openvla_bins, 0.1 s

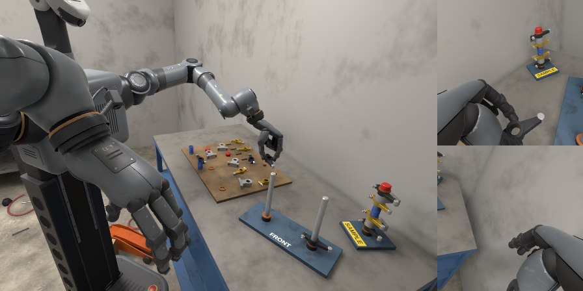R -104 115 335, -3 90 44, 90 22 -38, 96, tips 17 -13 122, 29 106 123, 6 107 125, -18 107 121. L 182 39 858, -8 99 11, -99 -6 -13, 11, tips 16 -27 123, 25 -63 125, 6 -45 63, -14 -43 56. Base. Camera 586, 3 -90 -44

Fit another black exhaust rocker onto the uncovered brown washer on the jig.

128 128 128 128 128 128 255 128 128 128 128 128 128 128 128 128 128 128 128 124 127 110 129 104 116 0 128 128 128 128 128 128 128 128 128 128 128 128 128 128 128
